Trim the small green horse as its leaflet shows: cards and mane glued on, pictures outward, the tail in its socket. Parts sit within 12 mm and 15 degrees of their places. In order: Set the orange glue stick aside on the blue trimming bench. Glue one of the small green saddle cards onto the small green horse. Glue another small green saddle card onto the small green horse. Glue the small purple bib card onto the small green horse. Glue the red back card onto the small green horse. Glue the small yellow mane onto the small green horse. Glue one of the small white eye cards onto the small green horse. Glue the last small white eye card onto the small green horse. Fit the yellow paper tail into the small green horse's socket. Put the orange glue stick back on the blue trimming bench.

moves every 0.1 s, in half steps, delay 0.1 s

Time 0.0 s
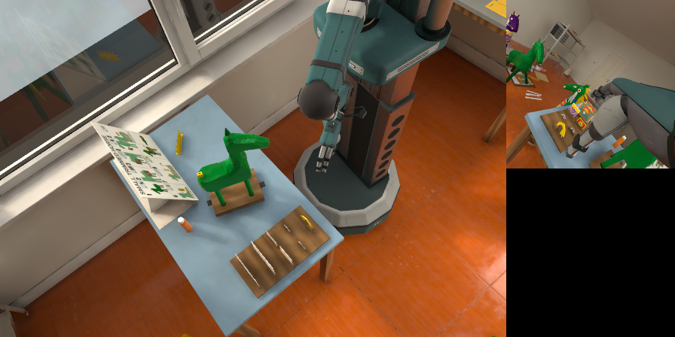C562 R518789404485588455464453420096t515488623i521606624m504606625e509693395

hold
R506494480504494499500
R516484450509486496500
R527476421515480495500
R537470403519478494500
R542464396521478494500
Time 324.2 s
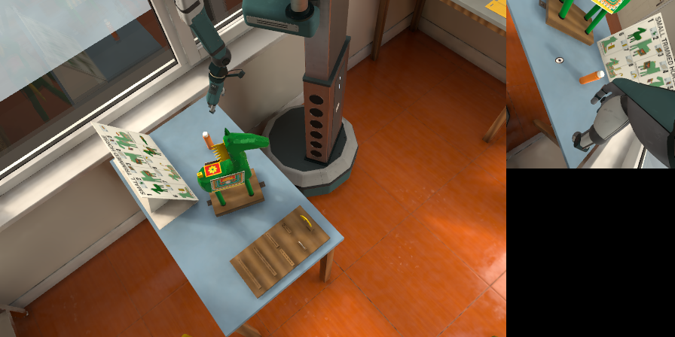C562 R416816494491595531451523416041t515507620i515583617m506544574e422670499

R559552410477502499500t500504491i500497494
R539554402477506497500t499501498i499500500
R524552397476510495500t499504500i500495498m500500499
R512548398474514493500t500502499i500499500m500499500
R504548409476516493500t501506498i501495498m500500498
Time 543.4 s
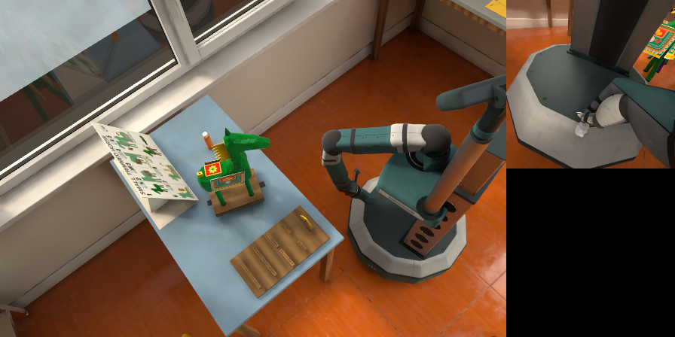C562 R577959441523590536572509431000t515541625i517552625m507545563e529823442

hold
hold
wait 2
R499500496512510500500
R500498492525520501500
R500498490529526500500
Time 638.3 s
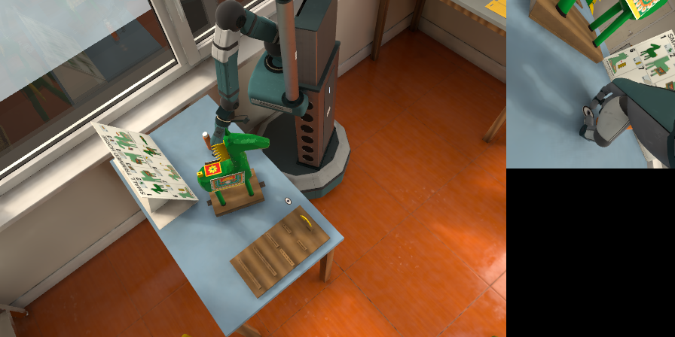C562 R410850460479598505455495411007t516532606i518563607m506545564e448714503

R515502495496508491500
R515502495494510491500
R515502495494512489500
R515502495493514487500
R515502495492514489500
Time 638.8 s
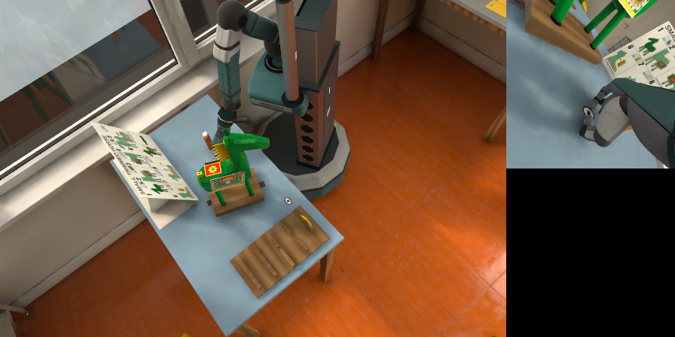C562 R413850458487599502447495415007t516532606i518563607m506545564e449714502

R513502495492512489500
R511500496494512491500
R509500496494510491500t501500500i499500501m500499501
R507500496494508493500m500499502
R504500499497506496500m500499503
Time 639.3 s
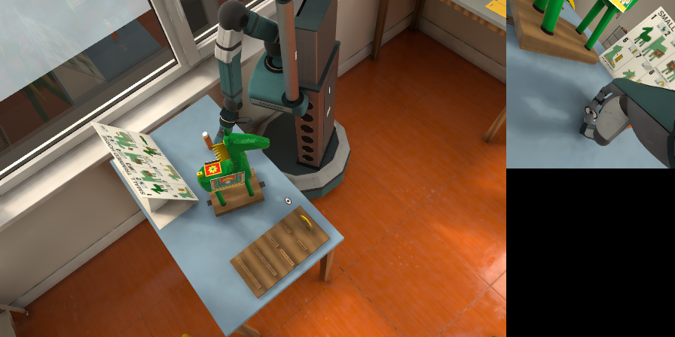C562 R417850457497600497437495423003t517534605i519560606m506545565e450714502

R502500500498502498500i500499500
Rt500501500
Rt500502500i500498500
Ri500498500m500501499
Rt500499501i500501501m500500504
hold
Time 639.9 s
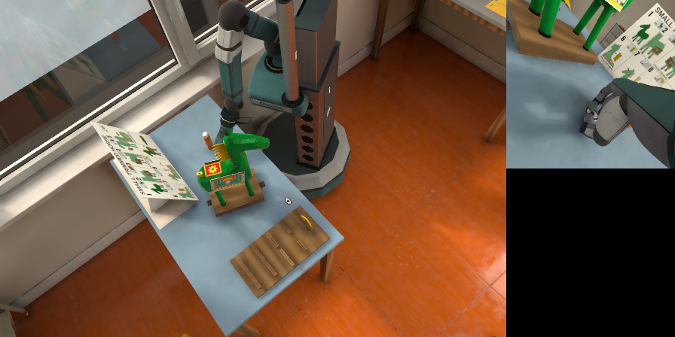C562 R418850456498600495435495424001t518535605i518559607m506544567e450714502

Ri500502502
Rm500500502
R500500500t500498501i499503502m500500502
R500498500t499490501i497513501m500500502
R500496500i497515500m500500502
Rt499492501i498514500m500500502
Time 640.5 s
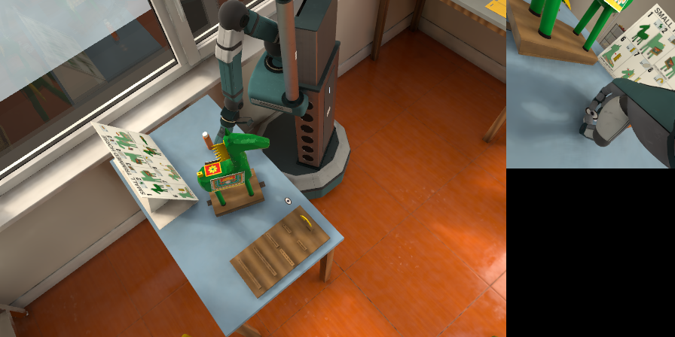C562 R418849456498600495435495424007t518531607i518563608m506543573e450714502

R500496500t500496499i500503499
R496496501i500497499
R492498500500502500500
R489500498500504498500
R490500500
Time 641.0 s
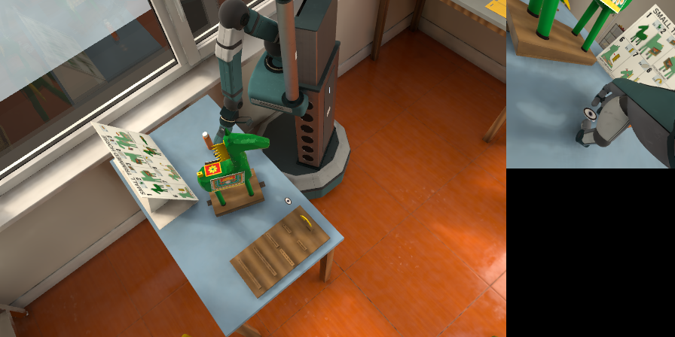C562 R417849456498600495435495424020t517523606i517573607m506543574e450713503

R492500500i500499500
R496502501
R498504500
R500504500
R500504500
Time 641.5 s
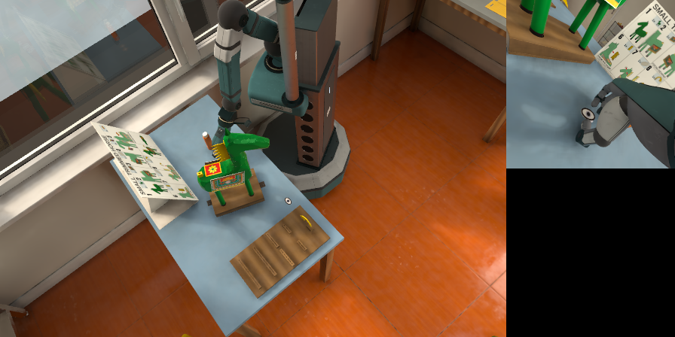C562 R415849456499600495433495426019t517523606i517571607m506543574e449714502

R500506500
R500504500500500500500
R500504500
Rt499500501
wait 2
Rt500506501i501493501
Rt500505501i500499500
Rt500503500i500498499m500500498
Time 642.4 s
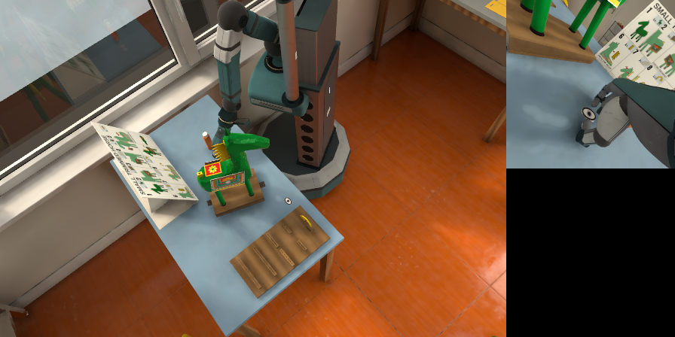C562 R415850456499600495433496426018t517524606i517569608m506543574e449714502

Rt500503499i500498498m500500497
Rm500500497
R500504500m500500497
Rt500502500i500498500m500500497
Rm500500497
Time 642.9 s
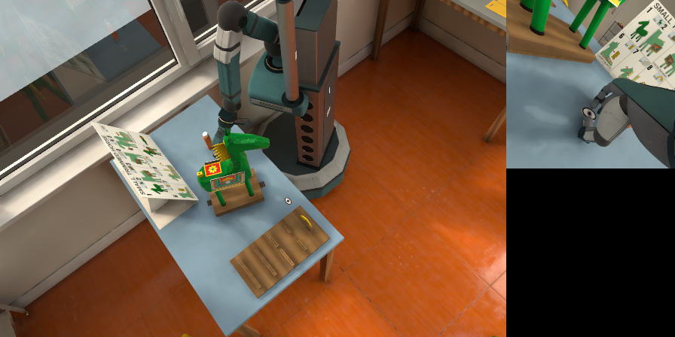C562 R415850456499600495433495426011t517529605i518565606m506543571e449714502

Ri500498500m500500497
Rt501502500i500498500m500500497
Ri500498500m500500497
Rt501502500i500498500m500501498
Rt501502500m500501498
Rt500502500i500498500
Rt500502500
Rt500502500
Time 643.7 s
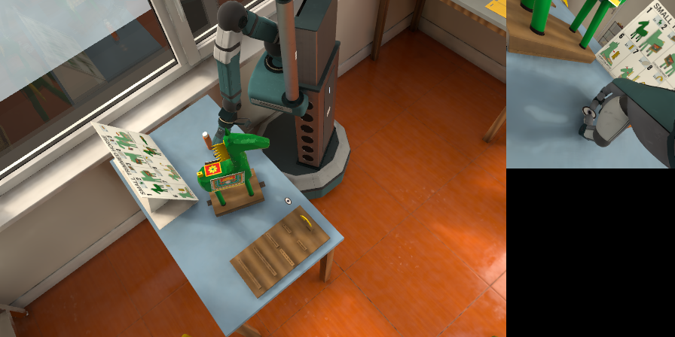C562 R415850456498600495433495426005t518532605i518561606m506544565e449715502

Rt500502500i500499500
Ri500499501
R500498500t500498501i499502501m500500503
R500494500t500494502i499508502m500499507
R500492500t500491502i499510501m500499509
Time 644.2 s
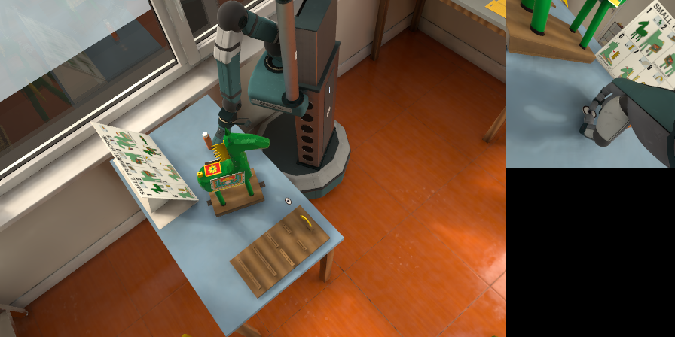C562 R415850456498600495433495426003t517534605i518560606m506544565e449714502

R500494500t499492501i499508501
R502496498498500500500
R503498493496500501500
R502498491494500501500t500499500m500500501
R502498489494500501500
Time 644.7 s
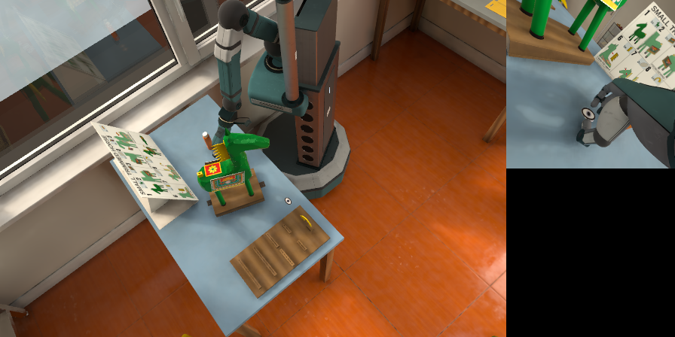C562 R416849455498600494433494426018t517524607i517570608m506543574e450714502

R504500489494500501500
R505502493496500501500
R502504498
R500506500
R500506498
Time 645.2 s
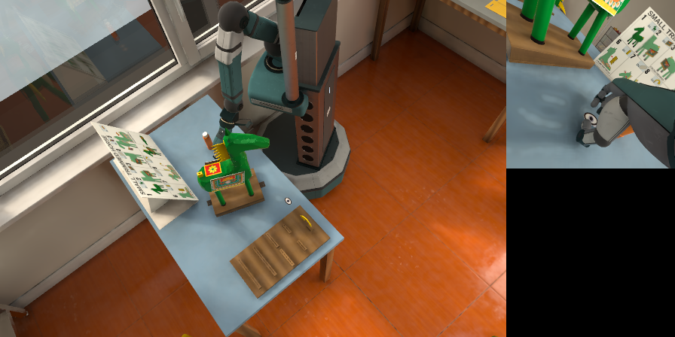C562 R416849453497599490433491426018t517523607i517570608m506543574e450715501

R500504498
R498504498
R495504497
R495504495
R494504493
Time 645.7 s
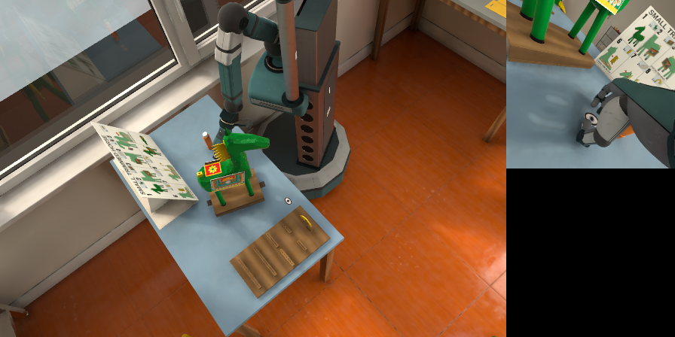C562 R416849453497599490433491426018t517524606i517570608m506543574e449715500

R494504493
R495504495
R495504495
R494504493
R494504493
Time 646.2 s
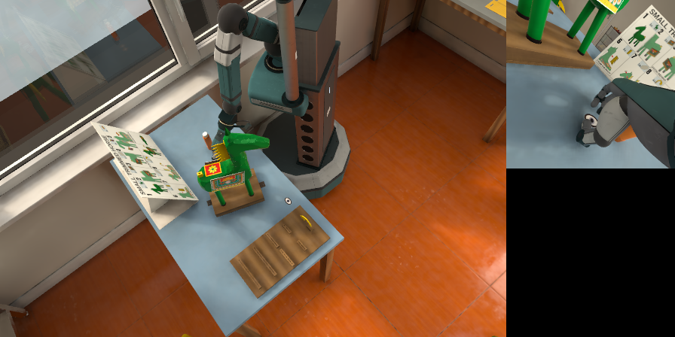C562 R415849451497599490433491426018t517524606i517570608m506543574e449716500

R497504495t501499501
hold
hold
hold
R498504498
R495504497498500500500
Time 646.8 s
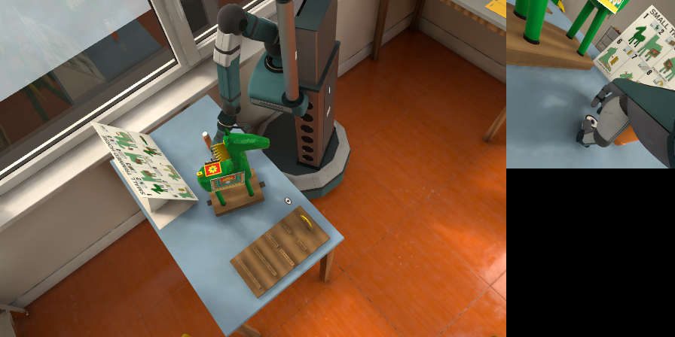C562 R414849450497599490433491426018t517523606i517570608m506543574e449716500

R495506495
R495506495
R495506495
R495506495
Rt500500502
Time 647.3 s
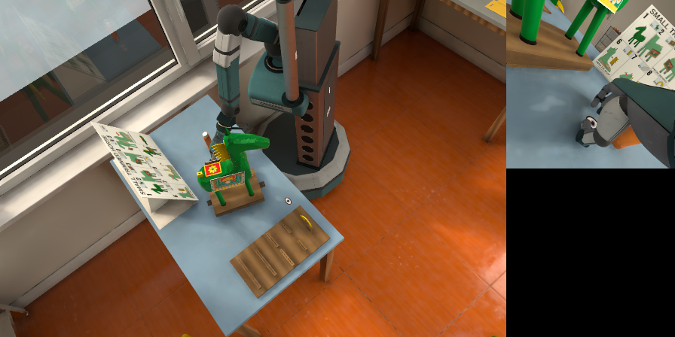C562 R413849449497599490433490426019t517523606i517570608m506543574e448716499

hold
hold
R500490500
R500472500
R500452502t499500500
R502438502502498502500t500500499
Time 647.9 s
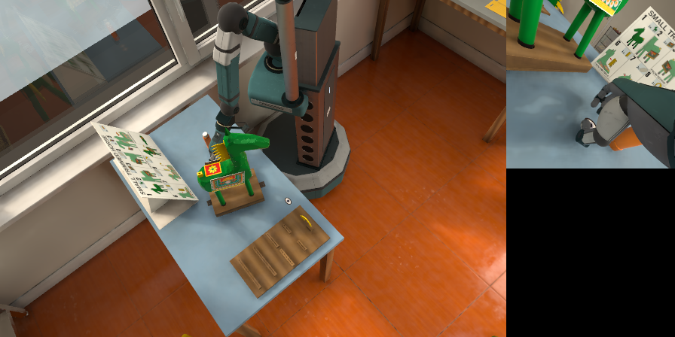C562 R413847448497599490433490426019t517523608i517570608m506543574e450714501

R506438499511488504500
R509446494522476506500t500500499
R509466492528466509500
R508488490531460510500
R510500490532458508500
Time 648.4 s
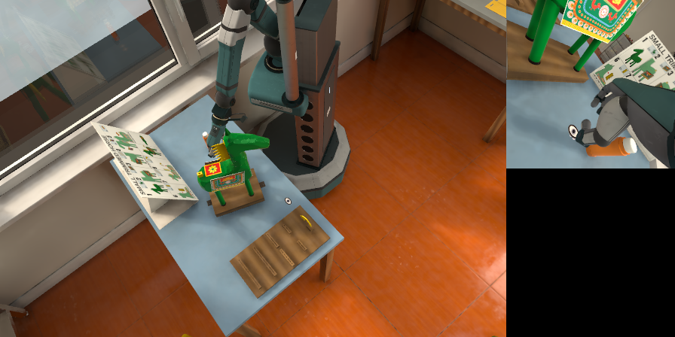C562 R414832448493600503447498415019t517523607i517570608m506543574e459706511

R510504490530458506500
R510504490530458506500
R511504492528456507500
R509504494527456505500
R507504496527456503500
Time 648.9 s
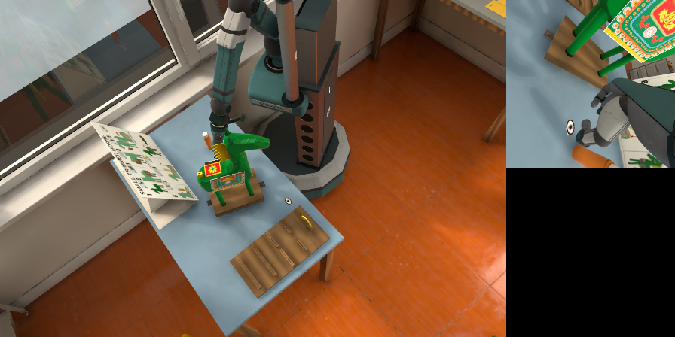C562 R416833447482595524480520404019t517523607i517570608m506543574e459708508

R505502495527456503500
R504500497525456501500
R502500500525454501500
R500500502524454499500
R498502502524454497500
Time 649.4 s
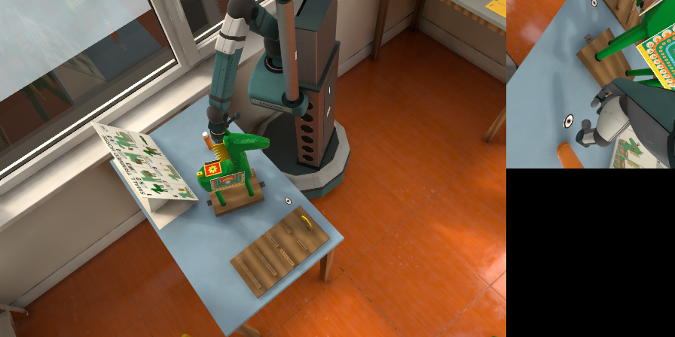C562 R416833447466587536519543412019t517523607i517570608m506543574e458710503

R498500502524454495500
R499500504523454493500
R497500505521454492500
R497500505521452492500
R497498505520452490500
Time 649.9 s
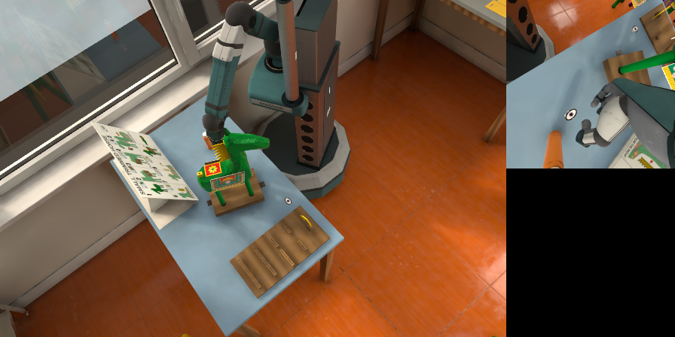C562 R415833447452580535558559444019t517523607i517570608m506543574e456714498

R495498505520454488500
R495500505518454486500
R495500505517454484500
R497498505517454482500
R497496507516456478500
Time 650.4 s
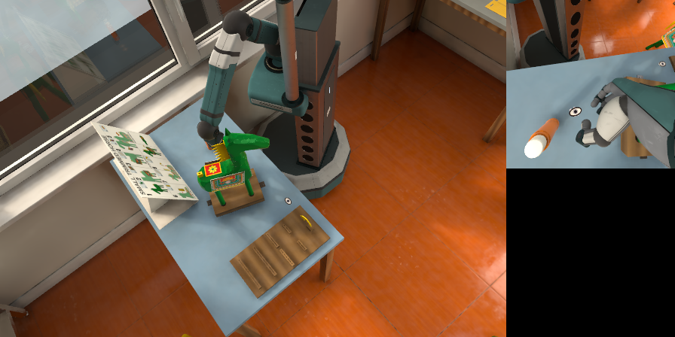C562 R414833448448582526582556487019t517523607i517570608m506543574e453718494

R495494507514456477500
R493494507513456475500
R495494505511458473500
R495492507510458471500
R493490507510460469500
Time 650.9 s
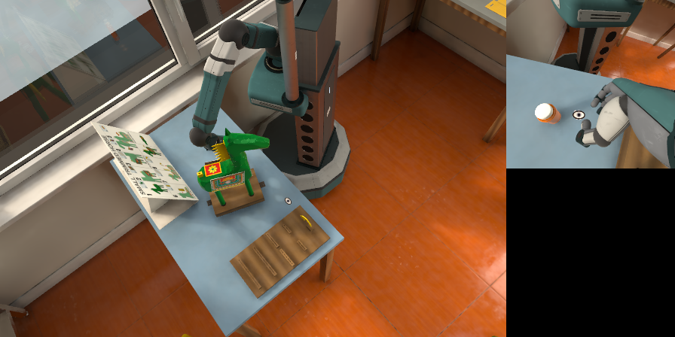C562 R413832450459590517589535530019t517523607i517570608m506543574e449723490

R493496507508460468500
R495504507507462466500
R495526507505466466500
R497548505504470471500
R499556504502480479500
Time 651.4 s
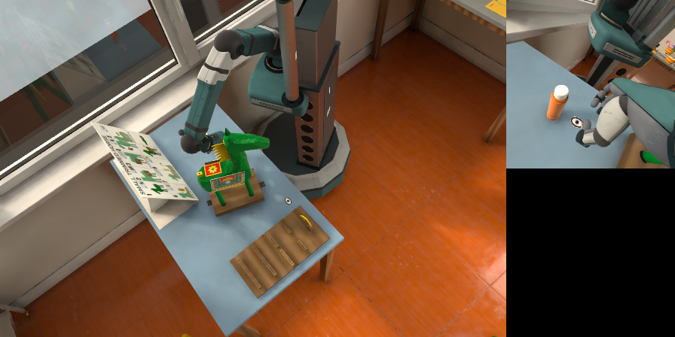C562 R412833452483598512577506563019t517523607i517570608m506543574e443730485

R500554502500490490500
R502546502
R502534502
R502516502500500500500
R500504500
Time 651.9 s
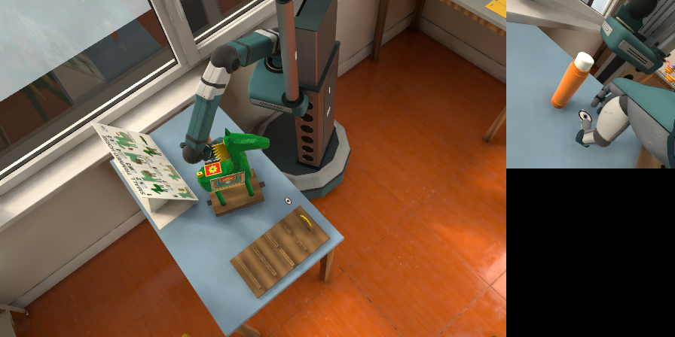C562 R412846453493599511571497570019t517523607i517570608m506543574e439740481

hold
hold
R502506502
R502512502
R502514502
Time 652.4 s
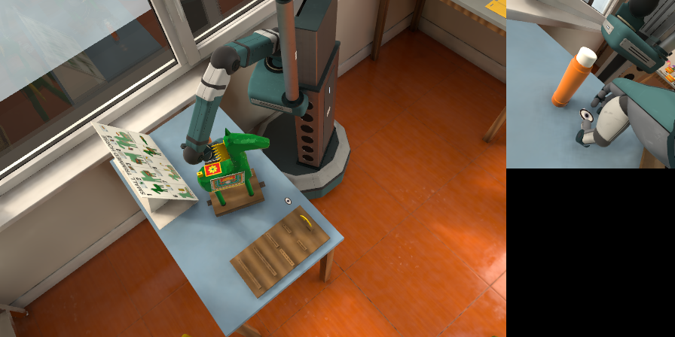C562 R412847453493599511571497570019t517523607i517570608m506543574e438740480

R500512500
R500508500502502500500
R500506500
R500506502500500500500
hold
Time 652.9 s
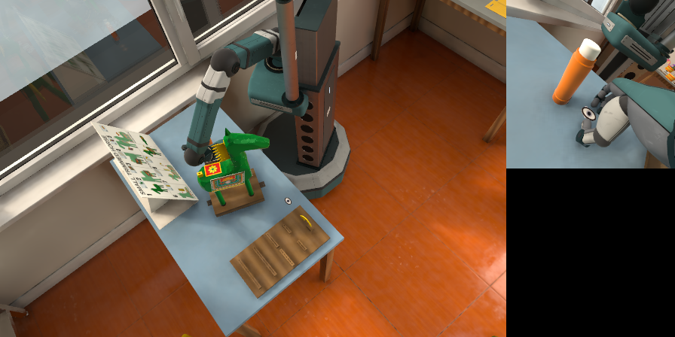C562 R412850453493599512571497570018t517524606i517570608m506543574e438742479

hold
Rt501510501i501495500
R502504502
Ri500495500
Rt500505500i500495500
R500504502t499498500i500495500
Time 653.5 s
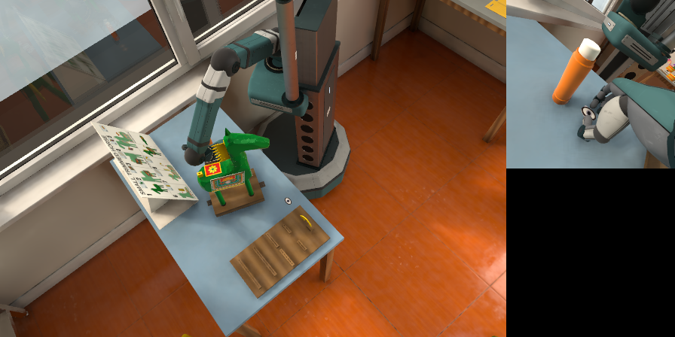C562 R412850453492599511571497570008t518531606i518565608m506543574e438741480

Rt499494500i500499499
Rt499496499i500497498m500500498
Rt500498500i501498498m500500497
Rt500502500i501495499m500500497
Rm500500497
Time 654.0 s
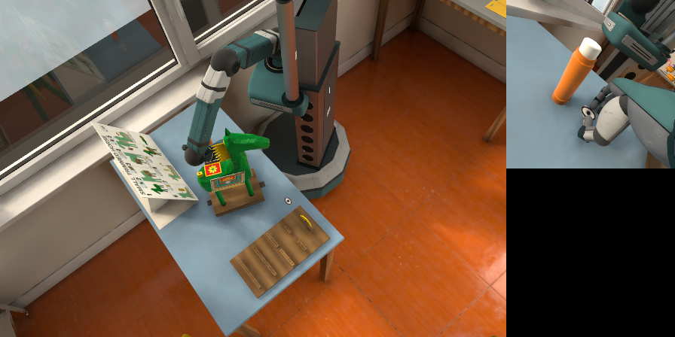C562 R413850453493599512571497570008t517529605i518562607m506543573e438742479

Rm500500497
Rm500500497
Rm500500497
Rm500500497
Rm500500497
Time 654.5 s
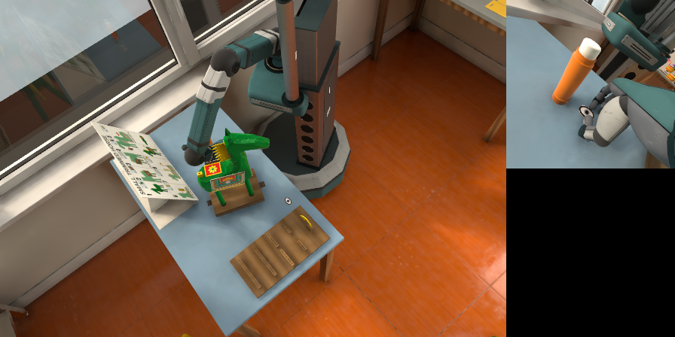C562 R412850453493599512571497570007t517531605i518562608m506543568e438742479

hold
hold
R500502502m500501499
R500500502
R500496500
R500494500
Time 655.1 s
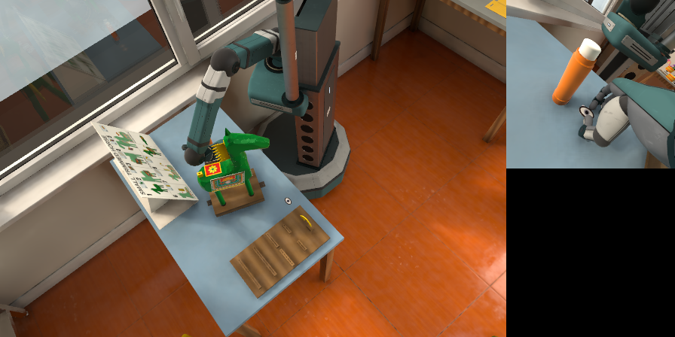C562 R412850453493599512571497570007t517531605i518561607m506544565e438742480

R500492500t500502500i500498499
R500492500i500498500
Rt500500501i499501501m500499510
Rt501502500i500500501m500499508
Rt500501501i499503501m500500507
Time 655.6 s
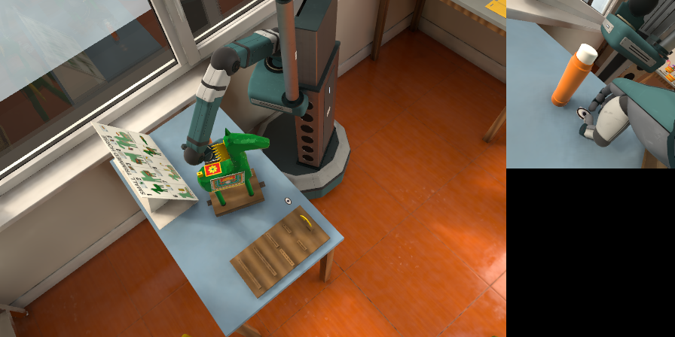C562 R412848453493599512571497570003t517532605i518558607m506543569e438741480

Rm500500502
Rm500500502
hold
Rt500493500i499507500
R498500502498498498500t500491501i499509500
R497500505495496497500
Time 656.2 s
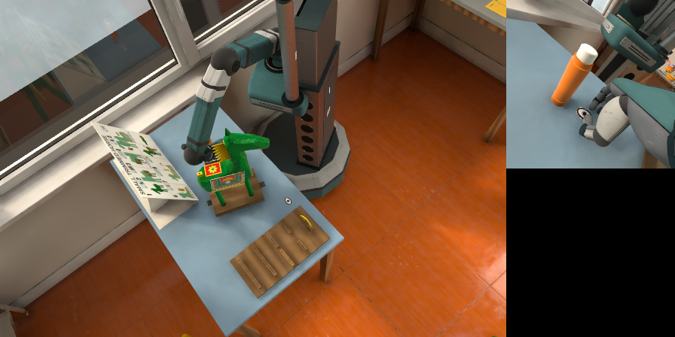C562 R412848453493599512571497570008t517530606i518564608m506543574e438741480

R495500505493496497500t500496500
R495500505495496497500
hold
hold
hold
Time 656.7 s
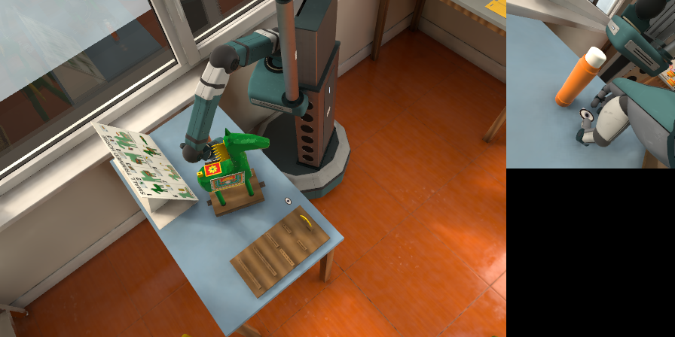C562 R411848454495600508569498573017t517524606i517569608m506543574e438740481

R500502500
hold
R500504500
hold
R500504500
hold
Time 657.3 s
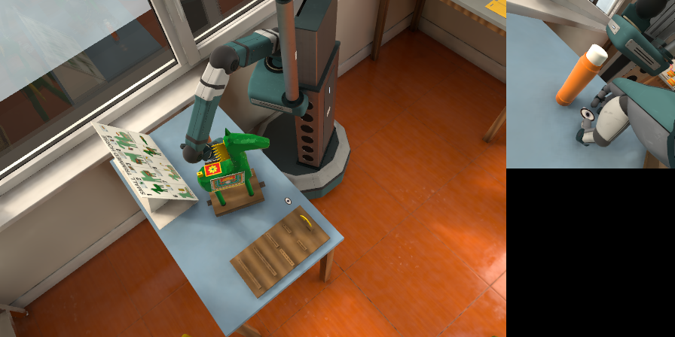C562 R411849454495600508569498573017t517524606i517569608m506543574e438740481

R500502500
hold
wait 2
R500500502498500500500
R498500502
R496498503
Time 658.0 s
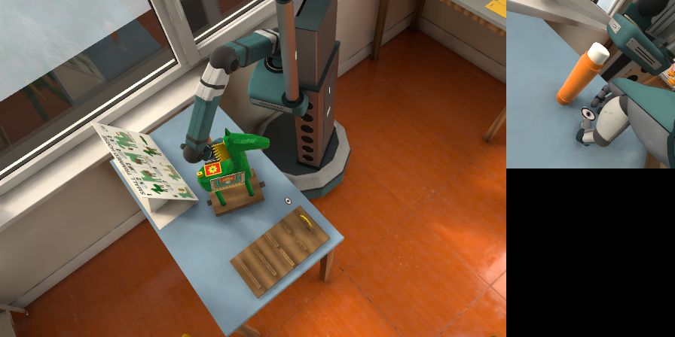C562 R411850454494600507569499573017t517524606i517569608m506543574e438740481

R496498503
R498500502
hold
R500502502
hold
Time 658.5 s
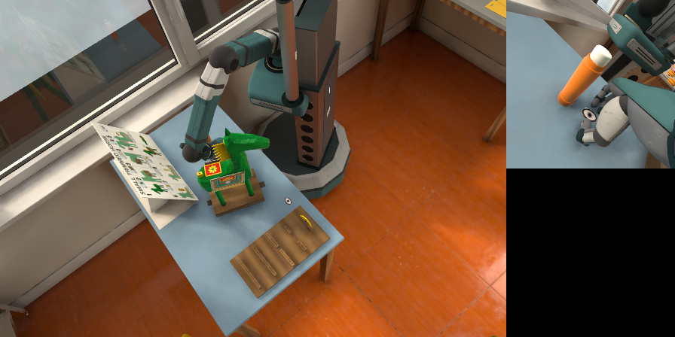C562 R411850454495600507569499572017t517524606i517569608m506543574e437740481

hold
R500502500
Rt499500500
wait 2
Rt500510500i501490500
Rt500502500i500498499m500500499
Rt501503499i501497498m500500497
Rt501502499i501499499
R500500500i500497500m500500497
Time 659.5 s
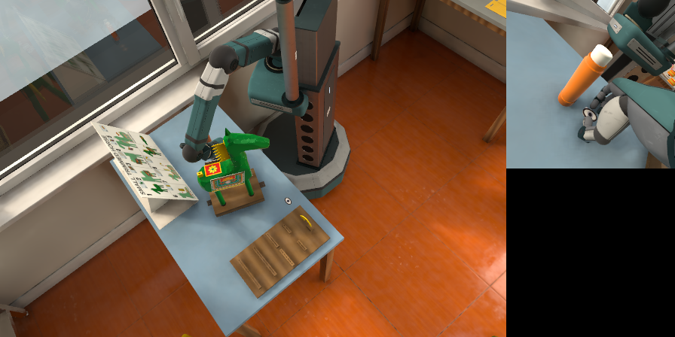C562 R411850455495600507569499572010t517529606i518565607m507543573e437740481

Ri500498500m500500497
Rt500502500i500498500m500500497
Ri500498500m500500497
Rt500502500m500500497
R500498500t500501500m500500498
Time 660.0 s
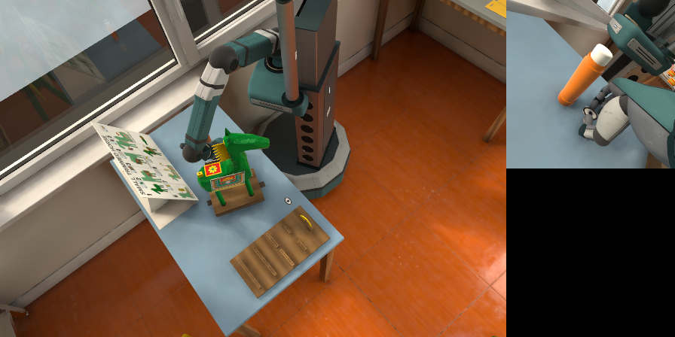C562 R411850455495600507569499572006t518532605i518562606m507543569e437740481

R500496500t500497501i500503501m500500502
R500494500t500492502i499507501m500500506
R500494502t499492501i499508501m500500506
R500496502m500500505
R502498502
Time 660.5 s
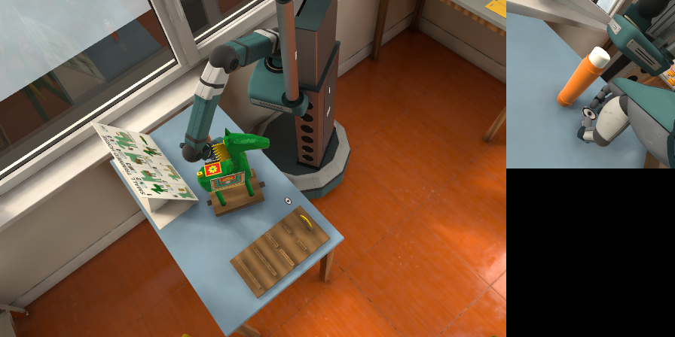C562 R411849454495600507569499572011t518528607i518566607m507543571e437740482

R502500502498500502500
R502500502
R502500502
R502502502
R500504500
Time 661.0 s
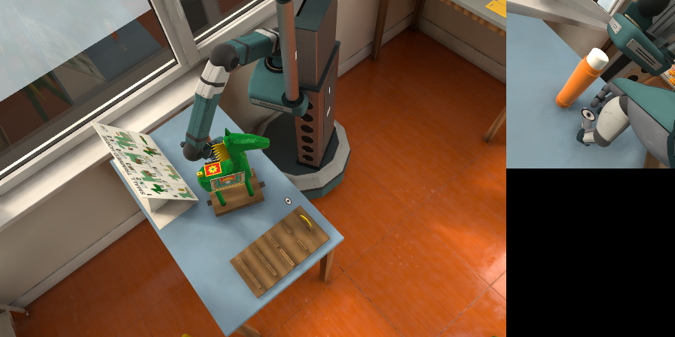C562 R411849455494600506569500572016t517525607i517569608m507543574e438739482

R500504500
R500504500
R500504500
hold
R500504500t500499500
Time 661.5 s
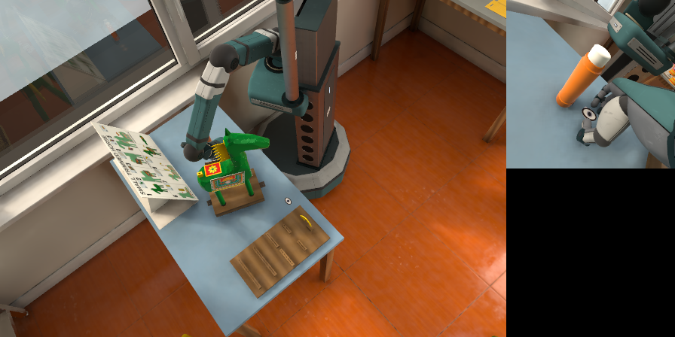C562 R411850455494600506569500572016t517525606i517569608m507543574e438739482

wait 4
Rt501510501i501490501
R500504502t500502500i500498500m500500499
Rt500503499i500497499m500500497
Rt500502499i500499499
Rm500500497
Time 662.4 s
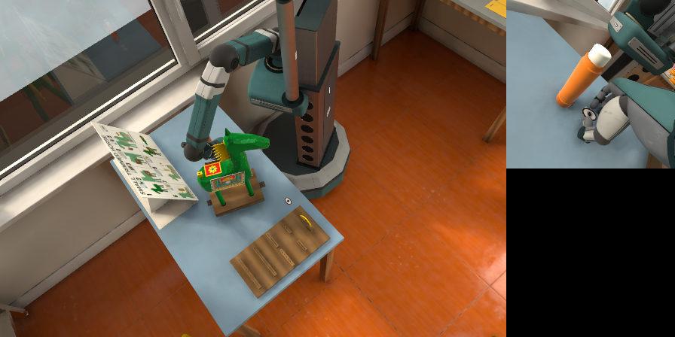C562 R412850455493600506569500572010t517529605i518565607m507543572e438739482

Rm500500497
Rt500502500i500498500m500500497
Rm500500497
Rt501503500m500500497
Ri501497500m500500497
